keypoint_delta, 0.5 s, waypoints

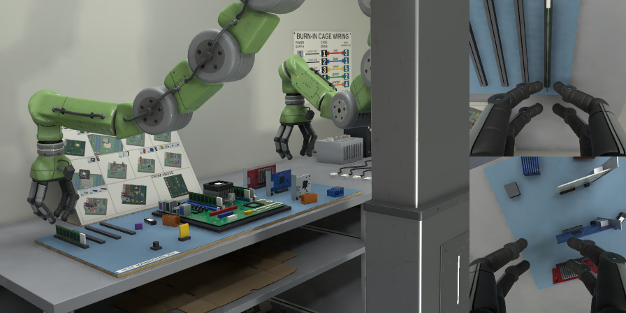R 177 278 1698, 0 100 0, -87 0 -48, 56, tips 19 -36 146, 18 36 147, -18 36 147, -18 -36 147. L -444 334 1289, -6 100 7, -71 0 -70, 14, tips 19 15 147, 18 -15 147, -18 -15 146, -18 15 147. Base. Camera 1258, -1 16 99, 100 4 0

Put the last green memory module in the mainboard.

R500500500504501503497500498t500500500i500500500m500500500r500500500 L502505500498500501498500501t500500500i500500500m500499500r500500500 B500500500
